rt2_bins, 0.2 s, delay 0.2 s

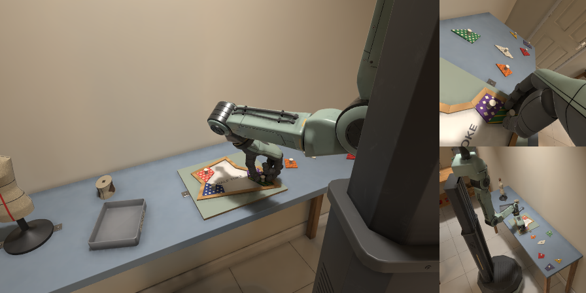R 353 148 32, 0 0 -100, 30 -95 0, 15, tips 19 37 149, 31 70 150, 8 73 150, -13 48 77. Base. Camera -335 251 552, 86 3 -51, 1 -100 -5

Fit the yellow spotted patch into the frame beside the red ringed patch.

0 128 128 128 128 128 128 214 128 129 128 128 128 128 128 128 128 128 128 128 128 128 128
